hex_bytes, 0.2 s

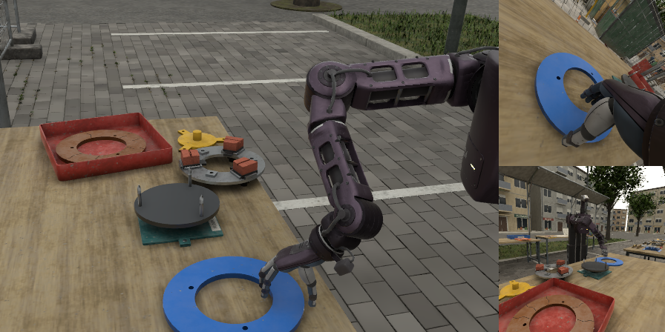R 94 609 761, -2 100 1, -96 -2 27, 72, tips 13 -3 104, 18 82 106, 3 82 105, -11 83 102, -23 82 89. Base. Camera 651, 2 42 91, 100 -4 0

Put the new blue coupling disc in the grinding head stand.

8077FA86C80080080018D800800800800800800800800800800800800800800800800800800
